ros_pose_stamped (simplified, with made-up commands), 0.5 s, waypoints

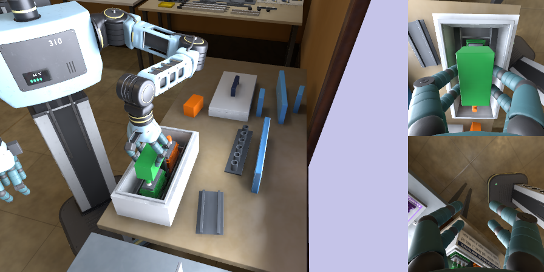R 362 -201 190, 0 0 -100, -100 6 0, 41, tips 19 -29 131, 19 29 131, -19 29 131, -19 -29 131. L 453 119 170, 0 1 -100, -77 -63 0, 42, tips 19 28 130, 19 -30 131, -19 -30 131, -19 29 131. Base. Camera 984 -86 735, -60 45 -66, 60 80 0
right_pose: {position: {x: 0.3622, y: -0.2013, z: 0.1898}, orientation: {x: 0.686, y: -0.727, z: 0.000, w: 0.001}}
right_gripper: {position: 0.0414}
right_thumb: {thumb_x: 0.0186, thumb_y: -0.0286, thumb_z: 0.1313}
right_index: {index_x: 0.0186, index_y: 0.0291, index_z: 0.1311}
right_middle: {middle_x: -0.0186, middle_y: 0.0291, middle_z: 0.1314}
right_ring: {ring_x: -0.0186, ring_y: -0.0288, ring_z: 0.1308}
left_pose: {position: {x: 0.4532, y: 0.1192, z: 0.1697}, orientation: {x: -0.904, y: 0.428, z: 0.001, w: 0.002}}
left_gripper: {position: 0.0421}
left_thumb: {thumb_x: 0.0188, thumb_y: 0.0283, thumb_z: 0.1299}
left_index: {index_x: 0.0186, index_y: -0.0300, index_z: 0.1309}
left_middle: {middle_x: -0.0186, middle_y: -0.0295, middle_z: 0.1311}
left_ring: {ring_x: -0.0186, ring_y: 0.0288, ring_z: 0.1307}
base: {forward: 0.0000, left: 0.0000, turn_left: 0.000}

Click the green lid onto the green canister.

right_pose: {position: {x: 0.3623, y: -0.2013, z: 0.1898}, orientation: {x: 0.686, y: -0.727, z: 0.000, w: 0.001}}
right_index: {index_x: 0.0186, index_y: 0.0291, index_z: 0.1312}
right_middle: {middle_x: -0.0186, middle_y: 0.0290, middle_z: 0.1314}
right_ring: {ring_x: -0.0186, ring_y: -0.0287, ring_z: 0.1309}
left_pose: {position: {x: 0.4584, y: 0.1125, z: 0.1188}, orientation: {x: -0.902, y: 0.432, z: -0.003, w: 0.001}}
left_gripper: {position: 0.0274}
left_thumb: {thumb_x: 0.0190, thumb_y: -0.0047, thumb_z: 0.1159}
left_index: {index_x: 0.0186, index_y: 0.0201, index_z: 0.1020}
left_middle: {middle_x: -0.0186, middle_y: 0.0203, middle_z: 0.1013}
left_ring: {ring_x: -0.0186, ring_y: -0.0197, ring_z: 0.1023}
base: {forward: 0.0001, left: 0.0001, turn_left: 0.000}
